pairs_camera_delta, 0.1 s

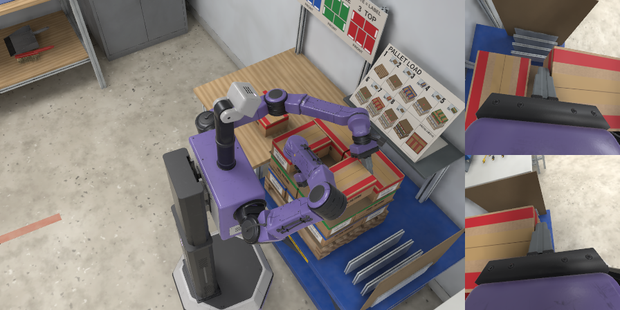R 321 160 1563, 45 89 9, -84 46 -28, 0. L 518 64 1632, 27 92 29, -88 35 -30, 0. Base. Camera 1705, -2 -60 -80

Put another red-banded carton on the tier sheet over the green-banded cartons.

R: position x=+4 y=+27 z=+41 rotation rx=+0.3 ry=+0.4 rz=-0.3 | L: position x=-5 y=+35 z=+35 rotation rx=+0.1 ry=-0.1 rz=+0.9 grip=+1 | base forward=+0 left=+0 turn_left=+0.0
